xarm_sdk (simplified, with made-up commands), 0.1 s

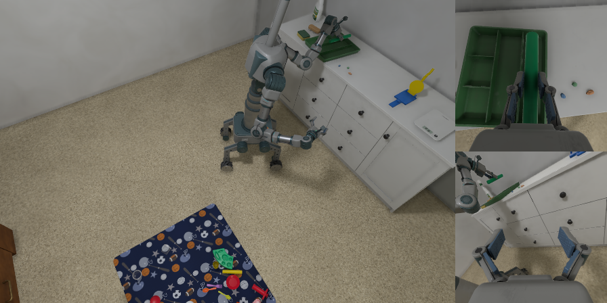R 398 -309 230, 62 78 -7, 69 -59 -43, 96. L 646 382 409, 62 25 -74, 38 -92 1, 25. Base. Camera -268 -1479 1608, 2 57 -82, 100 -3 1
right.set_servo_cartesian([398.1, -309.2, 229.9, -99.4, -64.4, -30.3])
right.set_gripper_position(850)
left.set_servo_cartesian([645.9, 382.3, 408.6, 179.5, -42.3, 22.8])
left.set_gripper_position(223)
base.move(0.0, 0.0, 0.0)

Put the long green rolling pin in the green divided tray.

right.set_servo_cartesian([398.3, -309.1, 229.9, -99.6, -64.5, -30.1])
left.set_servo_cartesian([665.2, 386.3, 387.2, 179.5, -42.2, 22.5])
left.set_gripper_position(3)
base.move(0.0, -0.1, 0.0)
